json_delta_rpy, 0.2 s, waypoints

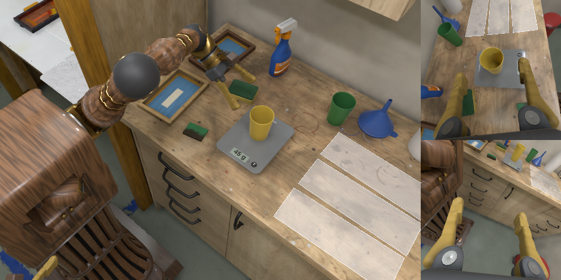R 312 -92 143, -10 88 -47, 98 17 11, 100. L 303 550 188, 72 17 -67, 23 -97 0, 100. Camera 678 -48 979, -36 43 -83, 77 64 0

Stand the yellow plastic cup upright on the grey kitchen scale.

{"right": {"position": {"x": -0.3, "y": 0.5, "z": -0.5}, "rotation": {"roll": -0.1, "pitch": -0.1, "yaw": -0.1}}, "left": {"position": {"x": -11.7, "y": -1.7, "z": 16.6}, "rotation": {"roll": -0.7, "pitch": 2.7, "yaw": 0.2}}}
